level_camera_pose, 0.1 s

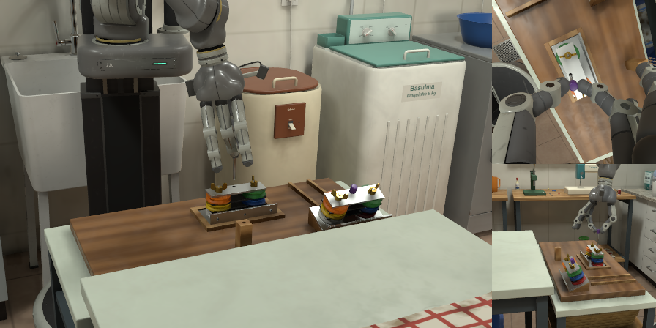R -13 467 1269, 24 97 -7, -3 -7 -100, 8, tips 0 -18 175, 30 94 176, 0 14 177, -30 94 176. Camera 1439, 1 37 93, 100 -3 0
R497617567524597493497493400008t500500500i500500500m500500500r500500500

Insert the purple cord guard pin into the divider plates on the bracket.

R497618567524597493497493400000t500510496m500484493
